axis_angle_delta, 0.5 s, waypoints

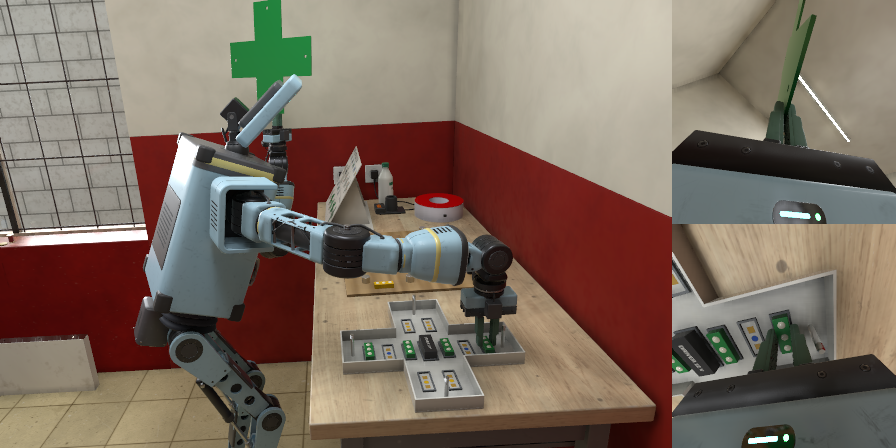R 447 -687 22, 0 0 -100, 91 -41 0, 19. L 345 342 478, 7 3 100, -87 -49 8, 4. Base. Camera -250 -1416 635, 40 86 -32, 90 -43 -5

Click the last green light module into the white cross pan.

right position: -0.1 0.0 0.3; rotation: 0.38 0.92 0.05 0.5; gripper: 3.1
left position: 0.0 0.0 0.1; rotation: 1.00 0.01 0.08 0.2; gripper: 0.0
base: 0.0 0.0 0.0
